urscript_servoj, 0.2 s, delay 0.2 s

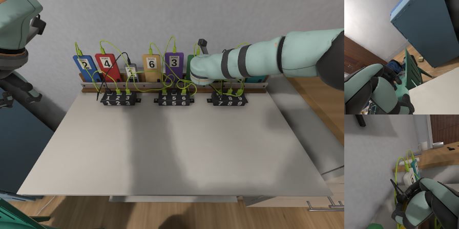R joints 123 36 -121 75 -154 91 -15, 765 -188 124, 88 0 -48, 0 -100 -1, 0, tips 16 30 89, 16 47 91, 6 37 56. L joints 154 78 -124 115 -128 146 -79, 444 323 213, -1 0 -100, 34 -94 0, 15, tips 14 -20 90, 14 -58 91, 6 -37 62. Torso joints 120. Base. Head 0 33. Camera 238 1 435, 64 0 -77, 0 -100 0
servoj([2.1486, 0.6334, -2.1180, 1.3045, -2.6837, 1.5925, -0.2685]) # right
rq_move(255) # right
set_thumb([0.016, 0.030, 0.089]) # right
set_index([0.016, 0.047, 0.091]) # right
set_middle([0.006, 0.037, 0.056]) # right
servoj([2.6833, 1.3682, -2.1642, 1.9988, -2.2302, 2.5437, -1.3778]) # left
rq_move(208) # left
set_thumb([0.014, -0.020, 0.090]) # left
set_index([0.014, -0.058, 0.091]) # left
set_middle([0.006, -0.037, 0.062]) # left
set_torso([0.120])
set_base([0.000, 0.000, 0.0000])
set_head([0.0009, 0.5752])

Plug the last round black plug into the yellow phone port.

servoj([2.1586, 0.6359, -2.1179, 1.3046, -2.6777, 1.5946, -0.2788]) # right
rq_move(232) # right
set_thumb([0.014, 0.025, 0.090]) # right
set_index([0.015, 0.054, 0.092]) # right
set_middle([0.006, 0.036, 0.062]) # right
servoj([2.6867, 1.3704, -2.1652, 2.0017, -2.2310, 2.5458, -1.3780]) # left
set_index([0.015, -0.058, 0.091]) # left
set_base([0.000, 0.000, -0.0001])
